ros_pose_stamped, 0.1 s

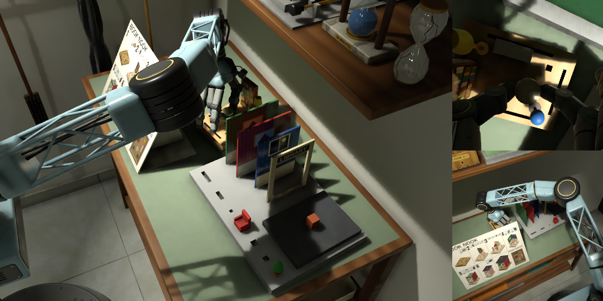R 800 258 88, 10 -25 -96, -89 -45 3, 31, tips 0 -28 176, 30 99 175, 0 26 177, -30 99 175. Base. Camera 374 -700 973, 28 64 -71, 92 -40 0
pose: {position: {x: 0.7997, y: 0.2585, z: 0.0876}, orientation: {x: 0.845, y: -0.518, z: 0.106, w: 0.080}}
gripper: {position: 0.0305}
thumb: {thumb_x: 0.0000, thumb_y: -0.0280, thumb_z: 0.1757}
index: {index_x: 0.0303, index_y: 0.0993, index_z: 0.1750}
middle: {middle_x: 0.0000, middle_y: 0.0258, middle_z: 0.1774}
ring: {ring_x: -0.0303, ring_y: 0.0995, ring_z: 0.1749}
base: {forward: 0.0000, left: 0.0000, turn_left: 0.000}

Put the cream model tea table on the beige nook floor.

pose: {position: {x: 0.7995, y: 0.2576, z: 0.0829}, orientation: {x: 0.845, y: -0.518, z: 0.106, w: 0.080}}
gripper: {position: 0.0159}
thumb: {thumb_x: 0.0000, thumb_y: -0.0190, thumb_z: 0.1732}
index: {index_x: 0.0303, index_y: 0.0991, index_z: 0.1751}
middle: {middle_x: 0.0000, middle_y: 0.0124, middle_z: 0.1733}
ring: {ring_x: -0.0303, ring_y: 0.0993, ring_z: 0.1750}
base: {forward: 0.0001, left: 0.0000, turn_left: 0.000}
